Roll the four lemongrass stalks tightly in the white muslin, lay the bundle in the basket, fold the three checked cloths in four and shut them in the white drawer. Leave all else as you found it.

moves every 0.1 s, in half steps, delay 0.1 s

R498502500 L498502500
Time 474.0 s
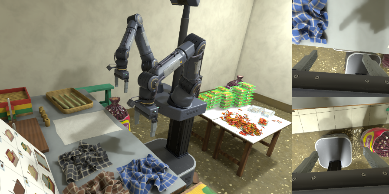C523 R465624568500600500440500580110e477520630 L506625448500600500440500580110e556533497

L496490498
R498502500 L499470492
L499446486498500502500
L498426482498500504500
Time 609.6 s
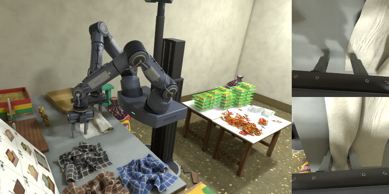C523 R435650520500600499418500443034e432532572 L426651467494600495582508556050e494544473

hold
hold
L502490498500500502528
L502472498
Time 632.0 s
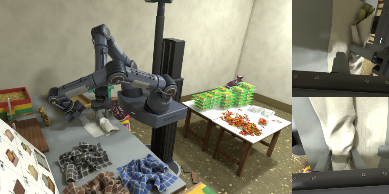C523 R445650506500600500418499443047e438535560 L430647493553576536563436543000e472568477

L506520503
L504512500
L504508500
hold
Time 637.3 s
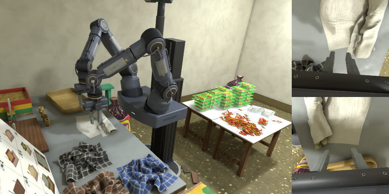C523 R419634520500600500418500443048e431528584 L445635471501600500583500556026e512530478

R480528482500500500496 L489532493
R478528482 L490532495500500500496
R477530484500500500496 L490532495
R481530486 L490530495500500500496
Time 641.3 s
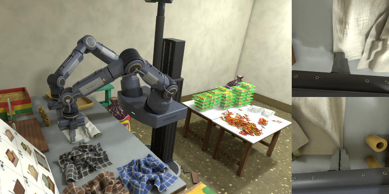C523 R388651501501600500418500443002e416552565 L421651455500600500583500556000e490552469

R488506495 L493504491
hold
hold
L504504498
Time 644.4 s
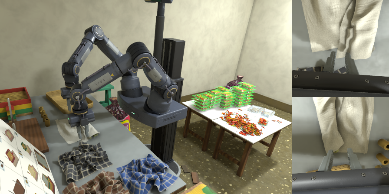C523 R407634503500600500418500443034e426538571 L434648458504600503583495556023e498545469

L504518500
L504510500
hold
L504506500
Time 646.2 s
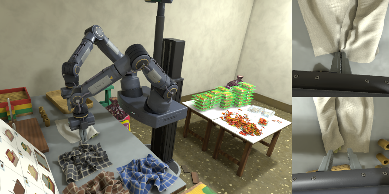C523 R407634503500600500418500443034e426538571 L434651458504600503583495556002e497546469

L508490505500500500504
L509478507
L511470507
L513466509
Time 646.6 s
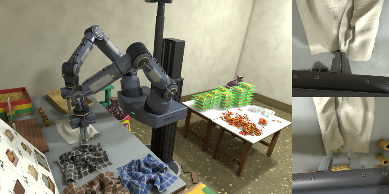C523 R407634503500600500418500443034e426538571 L435648459504600503583495556002e498545469

L515466511
L515468511500500502500
L515472509
L515476509498500502500
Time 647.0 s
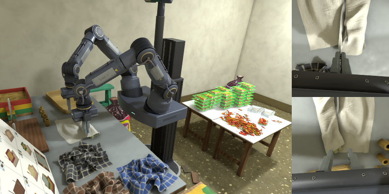C523 R407634503500600500418500443034e426538571 L437641461503600502583496556002e502540471

L515476511498500504500
L517474512
L517472512500500502500
L517472512498500502500
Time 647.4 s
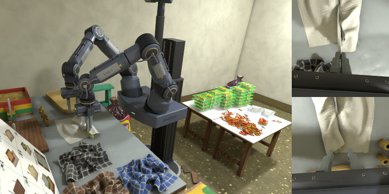C523 R407634503500600500418500443034e426538571 L440636463502600501583498556002e507535474

L515476509
L513482507500500502500
L510488505
hold
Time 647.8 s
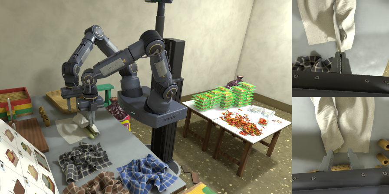C523 R407634503500600500418500443034e426538571 L442631465500600500583500556002e511532476

hold
hold
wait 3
L507496507
L515492513
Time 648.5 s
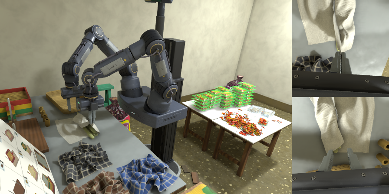C523 R407634503500600500418500443034e426538571 L442630465500600500583499556002e512531476

L520486522
L524482526
L525480530
L525484530
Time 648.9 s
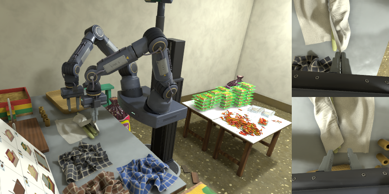C523 R407634503500600500418500443034e426538571 L445627469500600500583500556002e515529479

L525488528
L528494527
L530500525
L532506525
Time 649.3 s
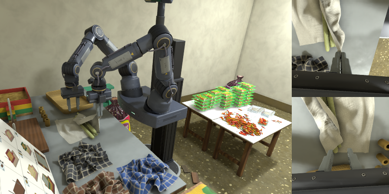C523 R407634503500600500418500443034e426538571 L450625475500600500583500556002e520525482

L532512525
L532516523
L534518521
L534520519
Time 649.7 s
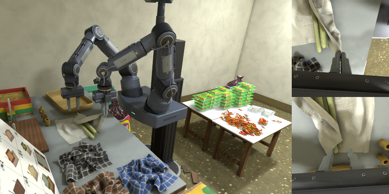C523 R407634503500600500418500443034e426538571 L456626480500600500583499556002e524524484

L530522519
L529524517
L529526515
L529530513
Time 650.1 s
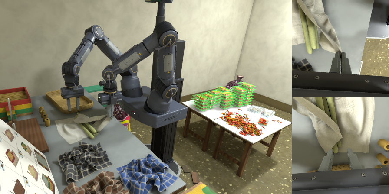C523 R407634503500600500418500443034e426538571 L462631484500600500583499556002e526523485

L527534511
L525536508
L526536506
L522532506
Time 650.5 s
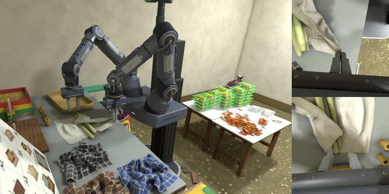C523 R407634503500600500418500443034e426538571 L467637487500600500583499556002e525523484

L518526506
L512516503
L508508501
hold
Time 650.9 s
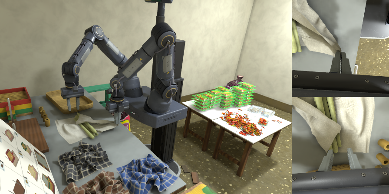C523 R407634503500600500418500443034e426538571 L470642488500600501583499556002e523524483

hold
hold
hold
R517502490500500500496
R534504479
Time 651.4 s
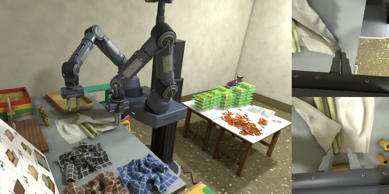C523 R407634503500600500418500443034e426538571 L471643488500600500583499556002e523524483

R553508469
R564510462
R568510456500498500500
R566508458
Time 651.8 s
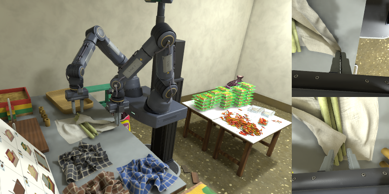C523 R416635497500600500418500443030e429538565 L471643488500600500583499556002e523524483

R551506467
R534504479
R517504492
hold
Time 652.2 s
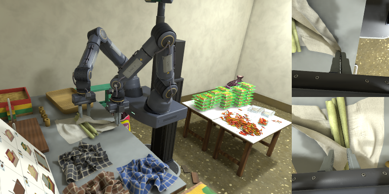C523 R427637490500600500418500443030e433540559 L471643488500600500583499556002e523524483

hold
R502500500
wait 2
R507506495500498500500
R513510489500496500500
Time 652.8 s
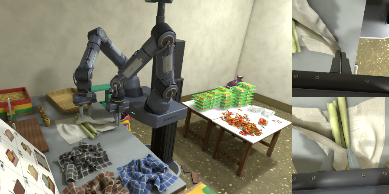C523 R427637490500600500418500443030e433540559 L470643488500600500583499556002e523524483

R520516484500494500500
R522518482500492502500
R522522482500492502500
R520524484500492500500
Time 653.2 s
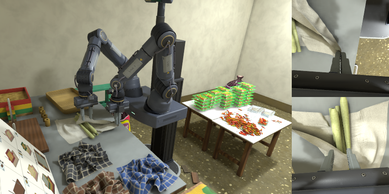C523 R430639487500600500420500440030e434542556 L471643488500600500583499556002e523524483

R513530489
R509532495
R504526498
R504518500
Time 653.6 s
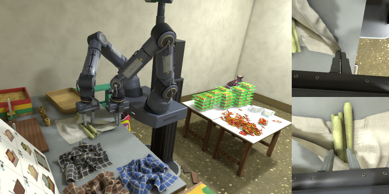C523 R433645485500600500423500437030e434545552 L470643488500600500583499556002e523524483

hold
R502504500
hold
hold
R502500500500500500496
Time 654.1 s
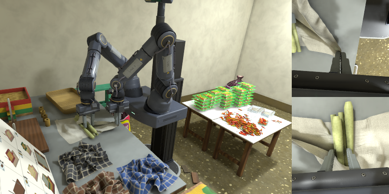C523 R433647484500600500423500437030e434546551 L470643488500600500583499556002e523524483

hold
hold
R504502500500500502496
hold
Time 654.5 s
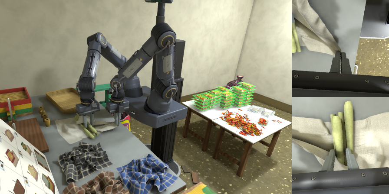C523 R432647484500600500422500437022e434546551 L470643488500600500583499556002e523524483

R504502500500500500496
hold
R502502500500500500496
hold
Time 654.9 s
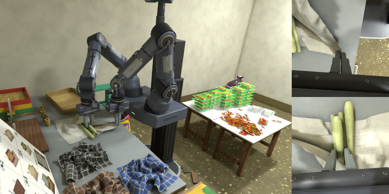C523 R433647485500600500422500437018e434546551 L470643488500600500583499556002e523524483

R502500500500500500496
hold
hold
hold
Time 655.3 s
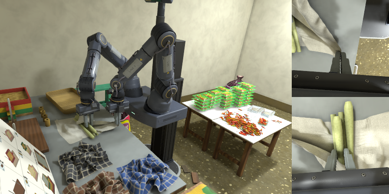C523 R432647485500600500423500437017e434546551 L470643488500600500583499556002e523524483

hold
hold
hold
hold
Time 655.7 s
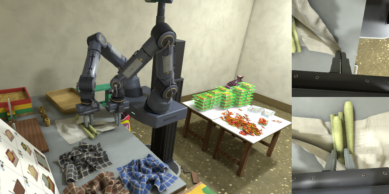C523 R432647485500600500422500437017e434546551 L470643488500600500583499556002e523524483

R500484498
R494464495
R483446484
R472444479
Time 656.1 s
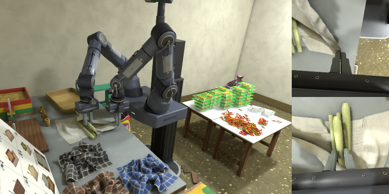C523 R431642484500600500422500437017e434545552 L471643488500600500583499556002e523524483

R465450489
R465464509
R468478537500498502500
R474492560
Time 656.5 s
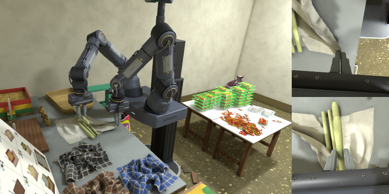C523 R424633483500600500423500437017e433543555 L470643488500600501583499556002e523524483

R475498574500498500500
R477500578
R477500578502498500500
R479502578
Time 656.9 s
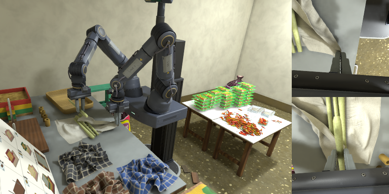C523 R418632498500600500423500436017e430537566 L470643488500600501583499556002e523524483

R479502578500498500500
R477500580
R477498580
R477500578502498500500
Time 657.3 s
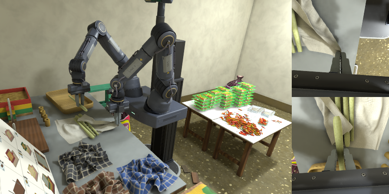C523 R412632515500600500424500435017e428532579 L470643488500600501583499556002e523524483

R479500576
R477500578
R477500580500498500500
R477500580
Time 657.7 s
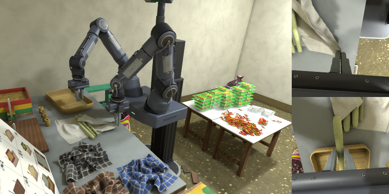C523 R407632531500600500425500434017e429528592 L471643488500600501583499556002e523524483

R477500578
R477500576500498502500
R477500580
R479500576
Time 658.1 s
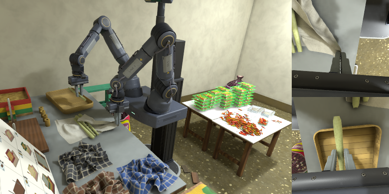C523 R401632548500600500426500433017e431525604 L470643488500600501583499556002e523524483

R479504574502498500500
R482512567
R487530549
R491548533
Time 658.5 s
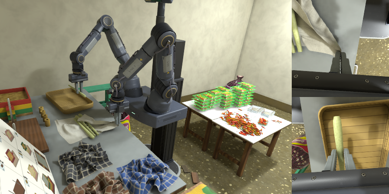C523 R397633563500600500427500432017e434524612 L471643488500600501583499556002e523524483

R497560516
R500562504
R504552498
R504544498
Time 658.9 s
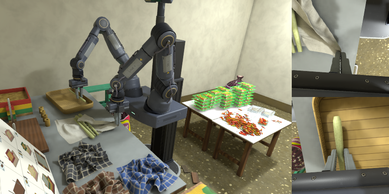C523 R395645566500600500427500432017e429527610 L470643488500600500583499556002e523524483

R504524500
hold
R504504500
hold
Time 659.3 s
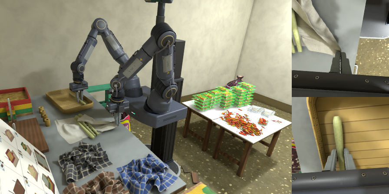C523 R396649566500600500427500432017e426529608 L471643488500600500583499556002e523524483

R504504500500500500513
hold
hold
hold
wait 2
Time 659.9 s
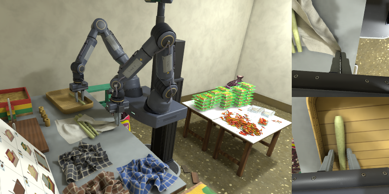C523 R396650566500600500427500432030e425530607 L470643488500600500583499556002e523524483

hold
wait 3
R502498498
hold
hold
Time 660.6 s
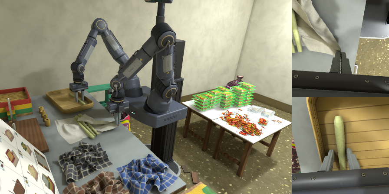C523 R396650566500600500427500432030e426529607 L470643488500600500583499556002e523524483

hold
R502482500
R504460500
R507440495
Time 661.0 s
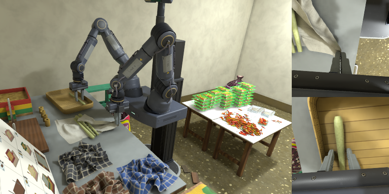C523 R395647566500600500427500432030e426529608 L470643488500600500583499556002e523524483

R509434485
R517450465
R525470446
R532490431500502500500
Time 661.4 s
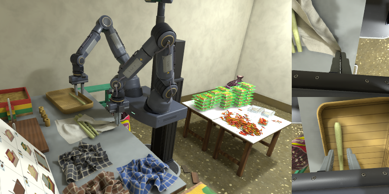C523 R397636562499600500427499432030e433525611 L471643488500600500583499556002e523524483

R537498421
R538502417500502500500
R538502419
R538502417500502500500
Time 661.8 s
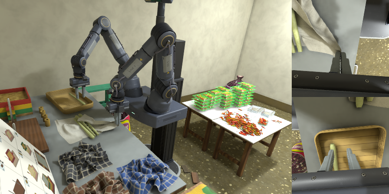C523 R404635545500600500426500433030e431526603 L470643488500600500583499556002e523524483

R538502415500502500500
R538502417
R540502417500502500500
R540502417
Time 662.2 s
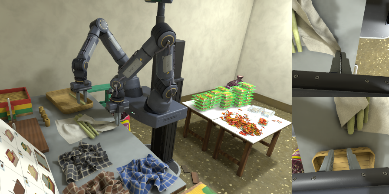C523 R412635527500600500425500434030e429528590 L470643488500600500583499556002e523524483

R537502421498502500500
R538500419498502500500
R538500417
R538502417500502500500
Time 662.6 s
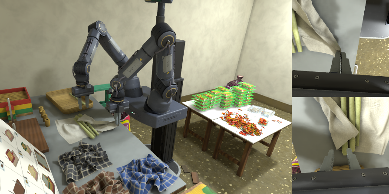C523 R418635512500600500424500435030e429532577 L470643488500600500583499556002e523524483

R538502419
R535502423
R533502427500502500500
R525502444
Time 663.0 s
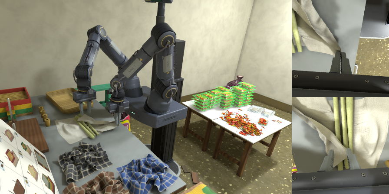C523 R427635494500600500424500436030e432537564 L471643488500600500583499556002e523524483

R517502463
R510502483498500502500
hold
R504500500
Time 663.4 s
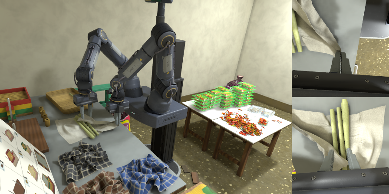C523 R429635487500600500423500436030e434541557 L470643488500600500583499556002e523524483

hold
R504502500500500500507
R500508498
R499516494
R495522491
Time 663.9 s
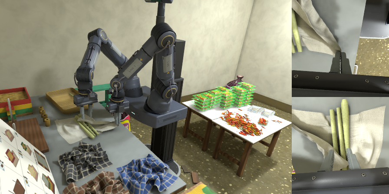C523 R429636486500600500423500436033e434541557 L471643488500600500583499556002e523524483

R495526489500498500500
R495530489
R495532489500498500500
R497530492
